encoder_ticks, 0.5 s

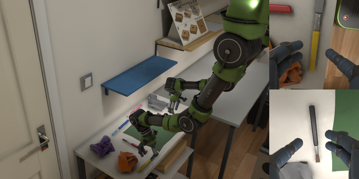R joints -7 18 56 -40 -81 -77, 553 -236 88, 0 0 -100, -5 100 0, 39, tips 0 -29 146, 12 27 147, -12 27 147. L joints -4 13 57 3 -110 5, 443 192 55, 0 0 -100, -100 -1 0, 39, tips 0 29 146, 12 -28 146, -12 -28 146. Torso joints 844. Camera -189 1071 1093, 55 -67 -50, -76 -64 1
1972,2253,2689,1588,1131,1173,39,0,-29,146,12,27,147,-12,27,147,2006,2198,2702,2083,793,2099,39,0,29,146,12,-28,146,-12,-28,146,844

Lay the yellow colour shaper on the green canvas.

1972,2253,2689,1588,1130,1173,40,0,-29,146,12,28,147,-12,28,147,2003,2248,2554,2083,890,2097,34,0,25,145,12,-25,146,-12,-25,146,844
